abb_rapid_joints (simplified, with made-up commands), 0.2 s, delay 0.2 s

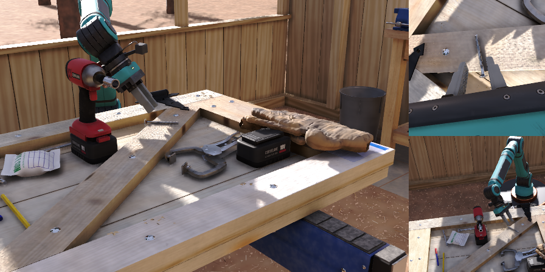R joints 25 26 74 36 70 99, 925 -275 928, 43 40 -81, 71 -70 3, 33. Camera 1966 -898 1292, -74 57 -35, 61 79 -2
MoveAbsJ [25.4,25.6,73.6,35.9,69.7,98.9], v10, fine, tool0;
g_MoveTo 33.1;

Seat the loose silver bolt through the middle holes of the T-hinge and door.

MoveAbsJ [26.4,26.2,73.9,40.4,69.5,98.5], v100, fine, tool0;
